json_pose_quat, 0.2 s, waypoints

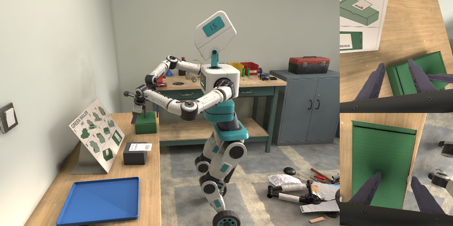R 504 5 84, 3 0 -100, -100 -6 -3, 74. L 610 140 126, 30 -48 -82, -8 -87 48, 57. Base. Camera 419 1564 698, -3 -93 -36, -100 4 -3
{"right": {"position": [0.504, 0.005, 0.084], "rotation": [0.011, -0.728, 0.686, -0.011], "gripper": 0.074}, "left": {"position": [0.610, 0.140, 0.126], "rotation": [0.253, 0.954, -0.002, 0.158], "gripper": 0.057}, "base": [0.000, 0.000, 0.000]}

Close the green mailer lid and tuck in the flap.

{"right": {"position": [0.502, 0.004, 0.081], "rotation": [0.008, -0.725, 0.689, -0.005], "gripper": 0.073}, "left": {"position": [0.571, 0.164, 0.146], "rotation": [0.258, 0.957, 0.015, 0.133], "gripper": 0.047}}
